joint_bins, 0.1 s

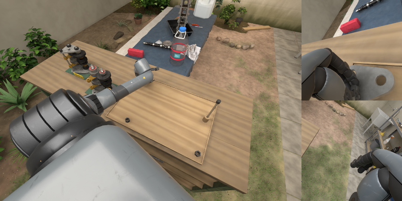R joints 5 135 -29 134 70 -17 62, 487 -379 332, 0 0 -100, 100 0 0, 96, tips 17 -13 122, 29 106 123, 6 107 125, -18 107 121. L joints 8 41 -11 77 7 -67 73, 546 548 68, -1 0 -100, -49 -87 1, 5, tips 16 -34 123, 24 -57 125, 6 -54 124, -13 -40 60. Torso joints 815. Base. Head 43 54. Camera 105 51 720, 43 40 -81, 68 -73 0

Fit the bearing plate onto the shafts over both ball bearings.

128 127 129 128 127 127 128 255 128 128 128 128 128 128 128 128 128 128 128 128 126 134 134 138 134 120 124 0 128 126 127 128 129 128 128 129 128 128 128 128 128 128 128 128 128 128
